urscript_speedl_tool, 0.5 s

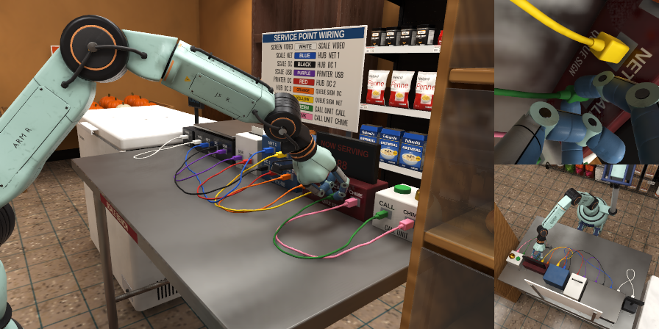R 201 306 804, 53 77 35, 64 -63 44, 17, tips 0 28 100, 11 0 142, -11 0 142. Base. Camera 1153, 0 28 96, 100 -1 0

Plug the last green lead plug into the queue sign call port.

speedl(in_tool([0.000, 0.000, 0.000, 0.00, 0.00, 0.00]), a=5)
rq_move(194)
set_thumb([0.000, 0.000, -0.002])
set_index([0.061, 0.019, 0.022])
set_middle([-0.059, 0.023, 0.023])
set_base([0.000, 0.000, 0.000])
